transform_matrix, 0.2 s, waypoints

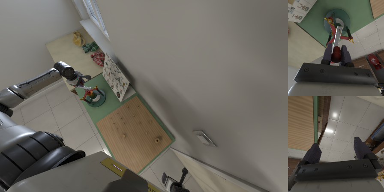R 50 -250 203, 0 0 -100, 0 -100 0, 94. L 313 611 325, 1 6 -100, -96 -28 -3, 24. Base. Head 27 68. Camera 211 26 961, 33 17 -93, 46 -89 0
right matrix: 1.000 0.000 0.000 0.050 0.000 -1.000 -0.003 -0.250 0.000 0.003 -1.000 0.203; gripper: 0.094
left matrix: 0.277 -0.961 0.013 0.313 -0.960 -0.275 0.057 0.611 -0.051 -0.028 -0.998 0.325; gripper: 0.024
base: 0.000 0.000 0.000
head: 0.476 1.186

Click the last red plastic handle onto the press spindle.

right matrix: 1.000 0.000 0.000 0.050 0.000 -1.000 -0.002 -0.250 0.000 0.002 -1.000 0.203
left matrix: 0.286 -0.958 0.021 0.320 -0.957 -0.284 0.061 0.590 -0.053 -0.037 -0.998 0.320; gripper: 0.012
